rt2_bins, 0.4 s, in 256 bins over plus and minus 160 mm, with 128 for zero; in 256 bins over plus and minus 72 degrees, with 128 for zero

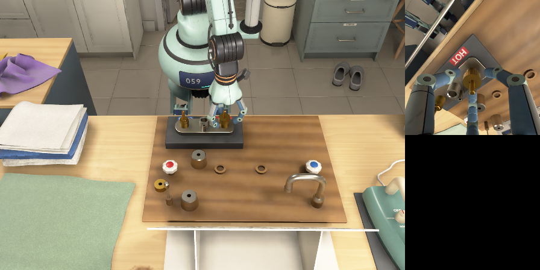R 409 96 948, -1 -1 -100, 96 29 -1, 51, tips 0 -34 147, 29 17 147, -29 17 147. Base. Camera 1221 68 1738, -68 -3 -73, -2 100 -3

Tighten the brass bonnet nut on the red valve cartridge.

0 128 128 128 129 128 208 162 128 128 128 128 128 128 128 128 128 128 128 128
